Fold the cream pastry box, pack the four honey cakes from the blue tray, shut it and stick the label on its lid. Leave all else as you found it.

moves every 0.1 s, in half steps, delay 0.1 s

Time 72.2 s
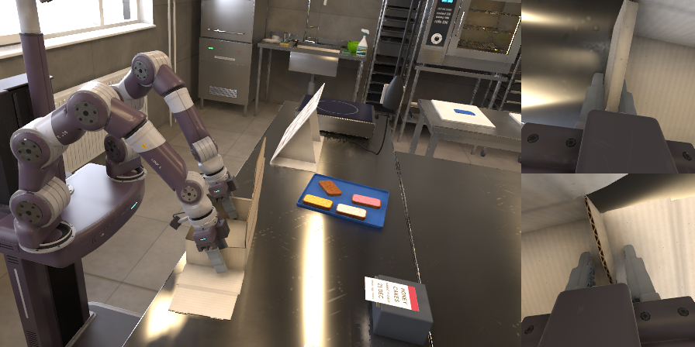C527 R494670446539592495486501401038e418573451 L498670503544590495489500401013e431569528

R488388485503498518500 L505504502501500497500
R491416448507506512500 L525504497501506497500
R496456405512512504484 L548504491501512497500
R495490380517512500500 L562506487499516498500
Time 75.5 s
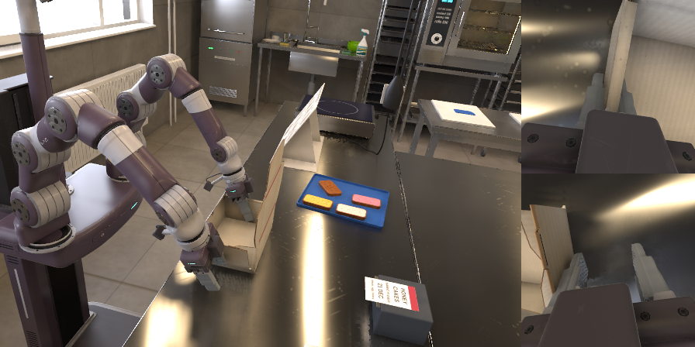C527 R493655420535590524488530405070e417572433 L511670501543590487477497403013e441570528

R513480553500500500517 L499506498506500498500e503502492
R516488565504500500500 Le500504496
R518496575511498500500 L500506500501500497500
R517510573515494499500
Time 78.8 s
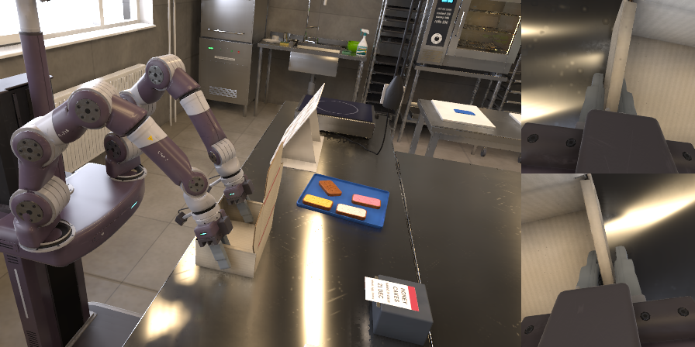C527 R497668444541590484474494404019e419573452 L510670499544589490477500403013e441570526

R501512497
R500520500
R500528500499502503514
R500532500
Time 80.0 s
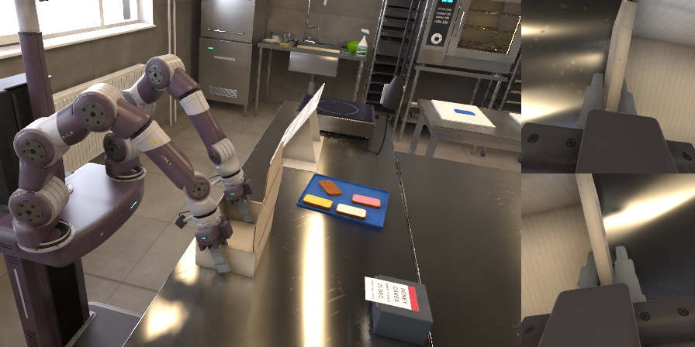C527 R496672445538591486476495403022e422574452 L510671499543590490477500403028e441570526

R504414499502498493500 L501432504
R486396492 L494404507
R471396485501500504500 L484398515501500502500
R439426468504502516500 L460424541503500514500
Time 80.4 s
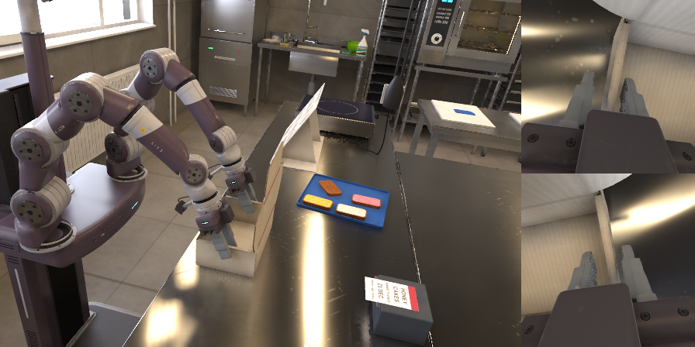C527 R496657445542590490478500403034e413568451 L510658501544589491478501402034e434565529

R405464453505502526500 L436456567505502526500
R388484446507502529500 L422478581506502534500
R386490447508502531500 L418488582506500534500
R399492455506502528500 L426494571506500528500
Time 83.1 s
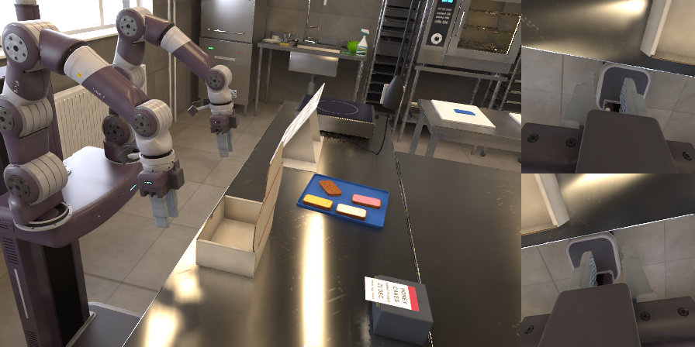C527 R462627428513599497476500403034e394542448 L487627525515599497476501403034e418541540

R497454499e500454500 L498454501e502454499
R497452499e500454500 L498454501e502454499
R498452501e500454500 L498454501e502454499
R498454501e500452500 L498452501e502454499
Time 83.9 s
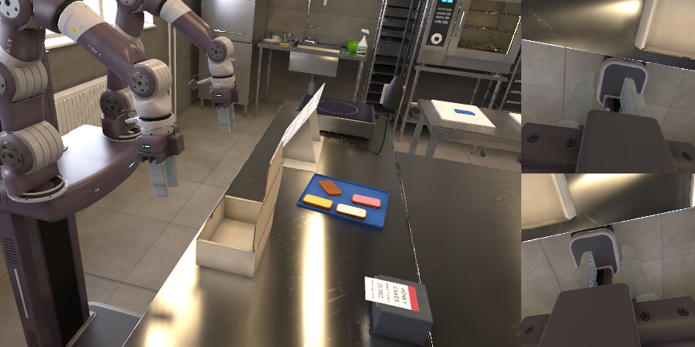C527 R462607428513599497476500403034e394523448 L487608525515599497476501403034e418521540

R498460501e502456499 L498460501e504456499
R498470501e504460499 L498470501e506460500
R498482501e504476499 L498482501e504476499
hold
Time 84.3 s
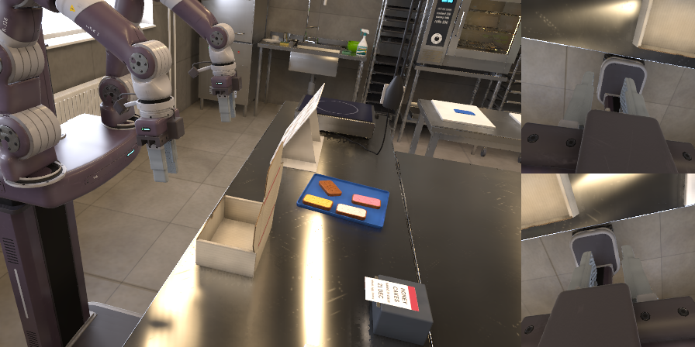C527 R462600428513599497476500403034e395513448 L487600525515599497476501403034e418512540

hold
hold
hold
hold
B500502497
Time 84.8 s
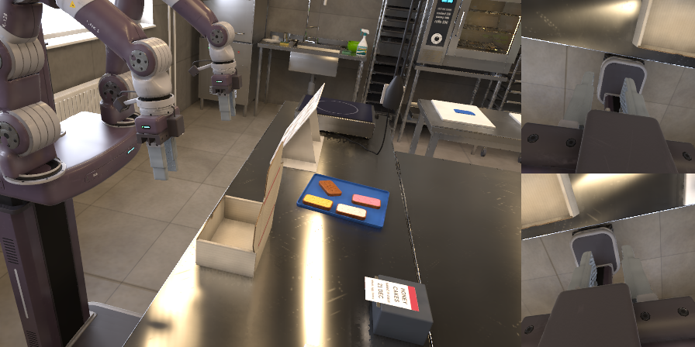C527 R462599428513599497476500403034e395512448 L487599525515599497476501403034e418511540

B498506490
L498498501 B496510481
B495515471
B494520463
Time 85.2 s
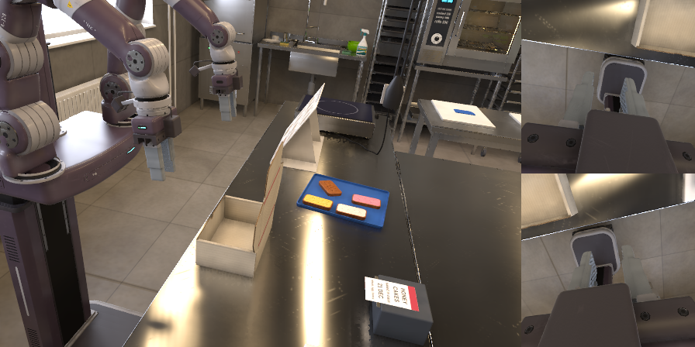C527 R460599428513599497473500404034e393512449 L488599524515599497473501404034e419511541

B493524455
B492528448
B491532440
B490535434
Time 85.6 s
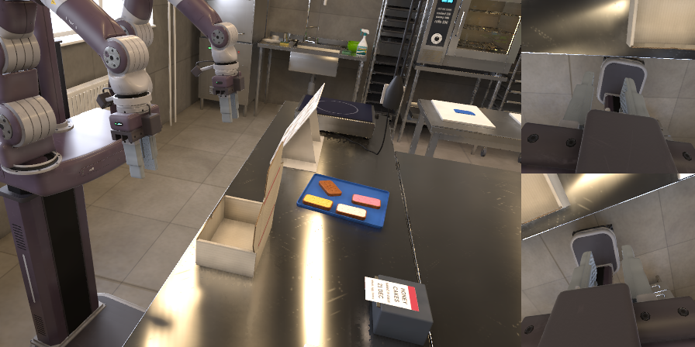C527 R450599428513599495461500408034e386512458 L489599520515599495461501408034e424511546

B490538429
B490541425
B489543421
B488544418
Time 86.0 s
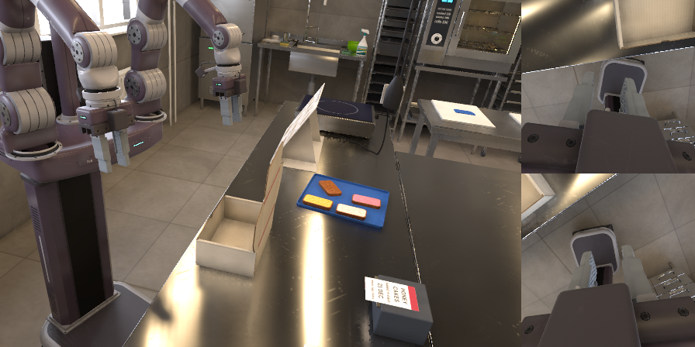C527 R433598431511599493443500418034e377512473 L491599513514599492443501418034e432511551

B488545416
B488546416
B489545416
B489544417
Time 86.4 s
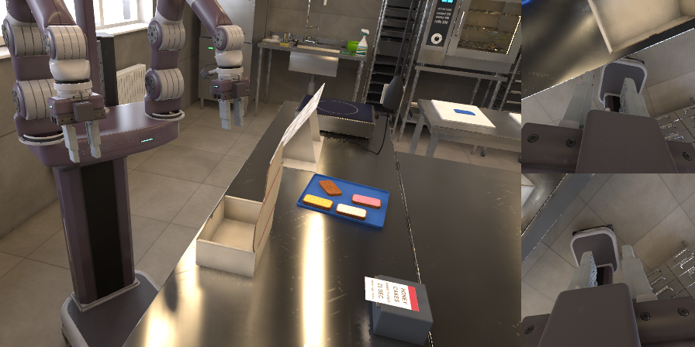C527 R415598440509599490425500434034e371512494 L491599505511599489425501434034e444511556

B489543420
B489542424
B489539428
R500498500 B490536433
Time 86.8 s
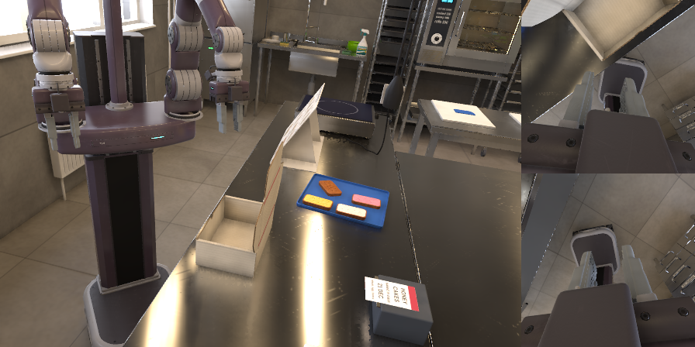C527 R401598451507599488411500454034e370512514 L490599496508599487411501454034e455511558

B491533438
B492530445
B493525453
B494521461
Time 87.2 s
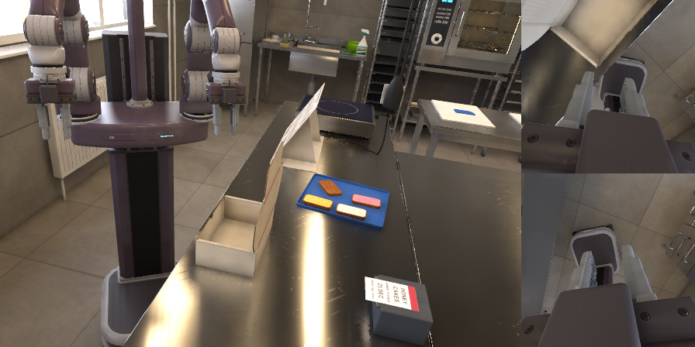C527 R391598463504599487404500471034e373512530 L487599491505599485404501471034e465511557

B495516469
B496512477
B498507487
B498504493
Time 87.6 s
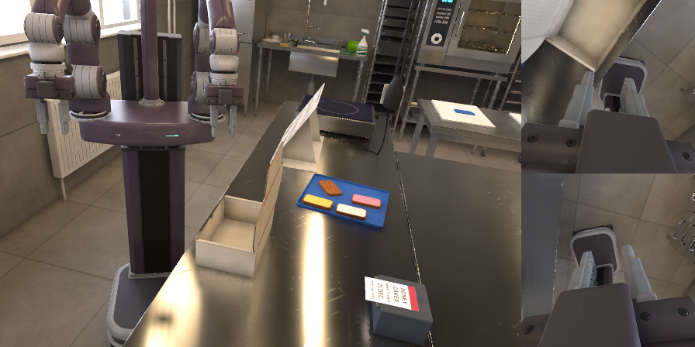C527 R387598469503599487402500480034e375512538 L485599488504599485402501480034e469511556

B495505489
B489511475
B483518460
B478524447
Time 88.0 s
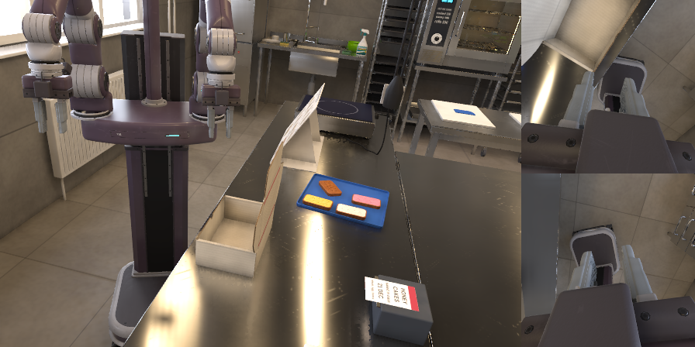C527 R384599472502599487401500485034e376512543 L483599486504599485401501485034e471511557

B474529437
B471532430
B471533428
B472532430
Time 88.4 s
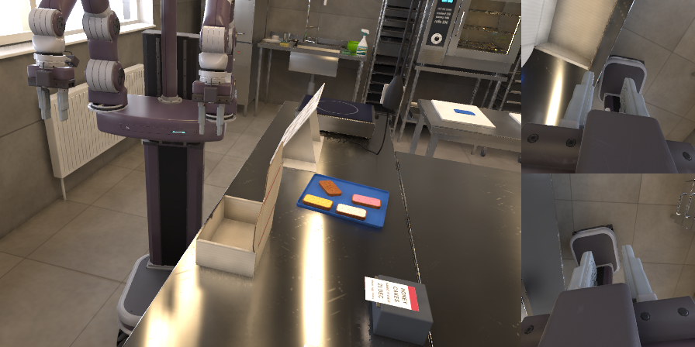C527 R377598490500599486400500500034e381512563 L477599489501599484400501500034e476511560

B475528437
B478524447
B483518460
B490511475
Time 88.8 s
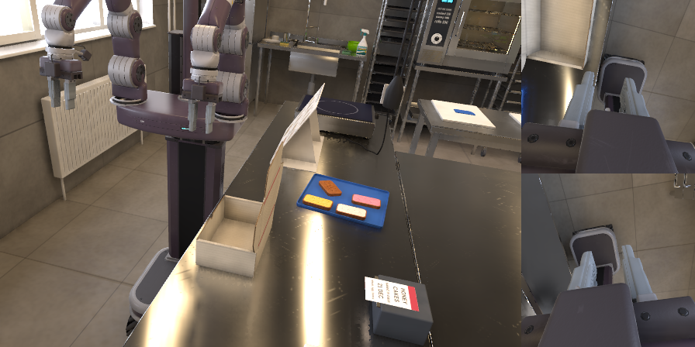C527 R372598515497599486402500521034e389512583 L470599493498599484402501521034e482511562

hold
hold
hold
hold
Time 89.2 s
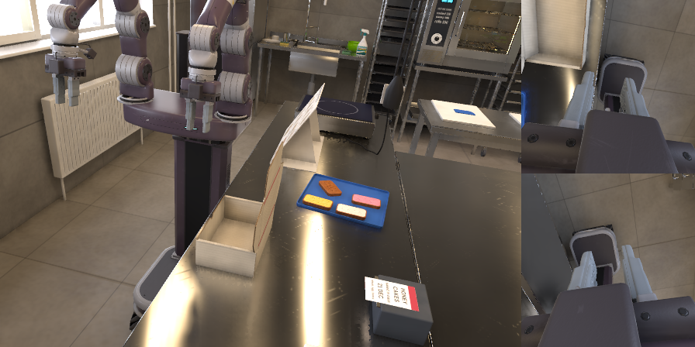C527 R372598520496599487403500525034e391512587 L468599494497599484403501525034e483511562

hold
hold
hold
hold
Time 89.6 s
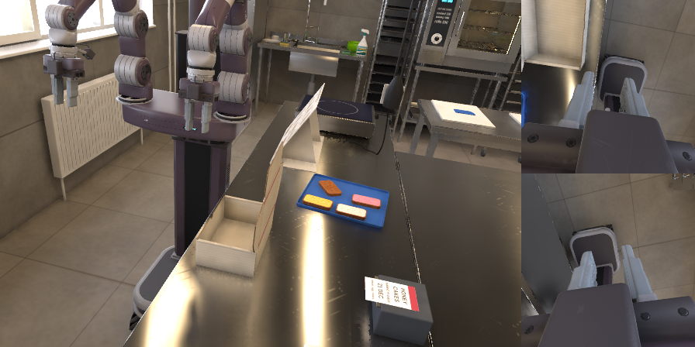C527 R371598519497599487403500525034e391512587 L468599493497599485403501525034e483511562

L524512523500496500540
L553526549503492501540
L577536569504490500527
L591542581504488500500
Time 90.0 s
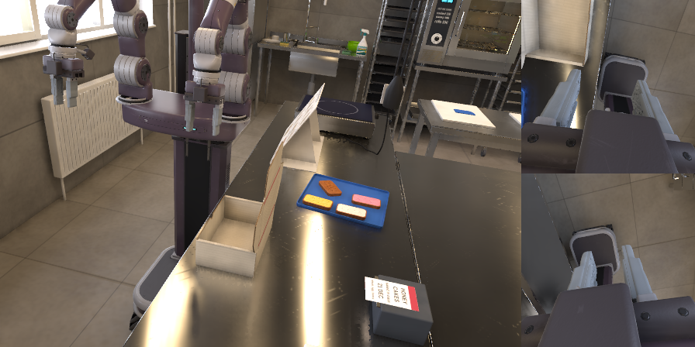C527 R371599519497599487403500525034e391512587 L473602498497599485403500522074e485510565

L595546586504486499500
L595546586506486498500
L594546584506486498500
L594548584506484498500
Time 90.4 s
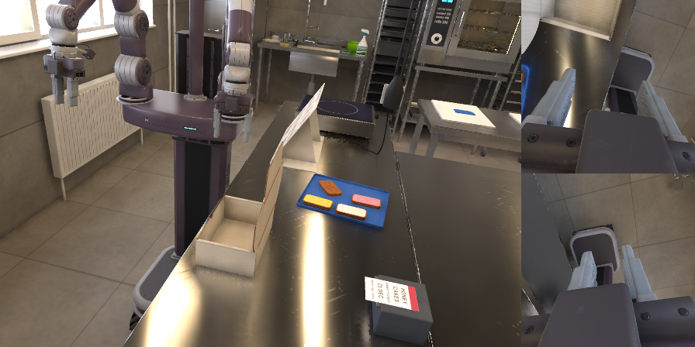C527 R371598519497599487403500525034e391512587 L493612514497599487401499513076e488510574

L596548584506484498500
L596548584506486498500
Re500498500 L599548580507486497500e536516476
L603550574507486497500e556520472
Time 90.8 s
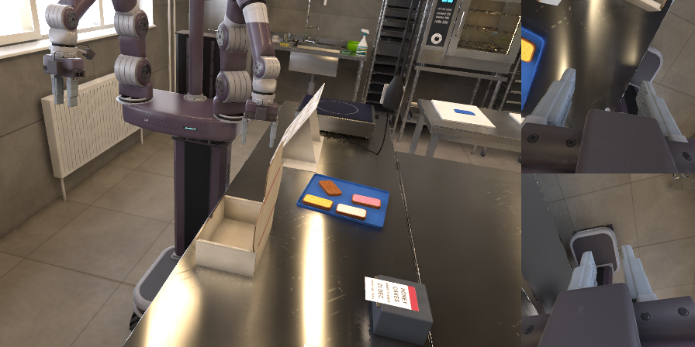C527 R371598519497599487403500525034e391512587 L513622531498599490400498503076e490511572

Re500500500 L608550566507486497500e576526469
L614548558507484497500
L616548552507484497500
L617548550505486496500
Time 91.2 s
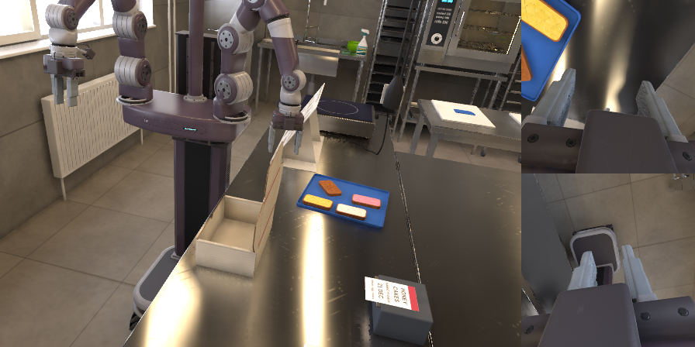C527 R371598519497599487403500525034e391512587 L536632544498600493400497492076e506516566

L617550550505486496500
L617548550507486495500
L616548548507486497500
L611546546506486498500
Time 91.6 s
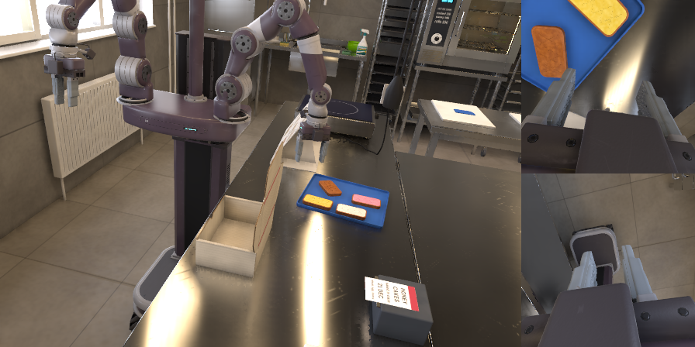C527 R371598519497599487403500525034e391512587 L561643554499600496402498482076e528526566

L594540539505488496500
L571530531505492496500
L539514517503494497500
hold
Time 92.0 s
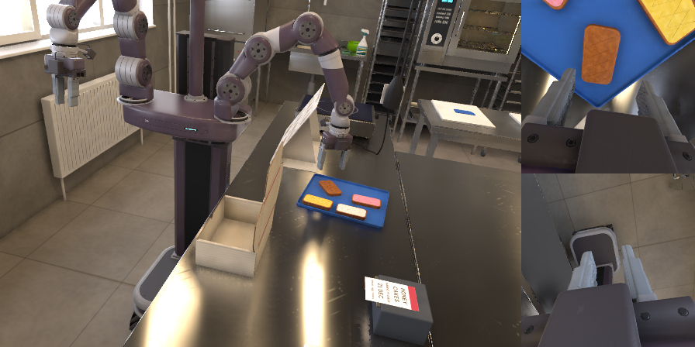C527 R372598519497599487403500525034e391512587 L581652562499600499403499474076e543537569

hold
hold
hold
L500500500
